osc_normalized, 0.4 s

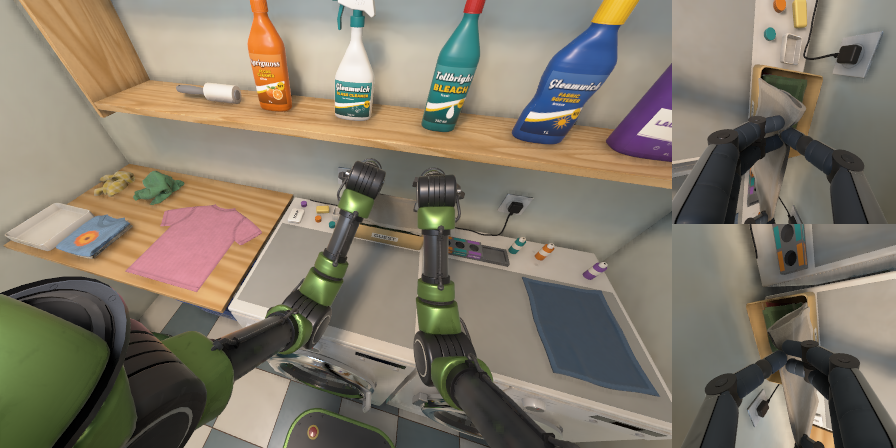R 730 -81 250, 44 0 -90, -89 8 -44, 0, tips 0 -6 141, 12 7 143, -12 8 144. L 730 85 249, 44 0 -90, 89 7 44, 0, tips 0 6 140, 12 -8 144, -12 -7 144. Base. Camera 112 22 756, 66 19 -73, 27 -96 0

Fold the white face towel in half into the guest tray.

[0.259, 0.006, -0.006, -0.009, -0.108, 0.016, 1.00, 0.000, 0.000, 0.000, 0.000, 0.000, 0.000, 0.000, 0.000, 0.000, 0.258, 0.006, -0.004, 0.001, -0.105, -0.014, 1.00, 0.000, 0.000, 0.000, 0.000, 0.000, 0.000, 0.000, 0.000, 0.000, 0.000, 0.000, 0.000]
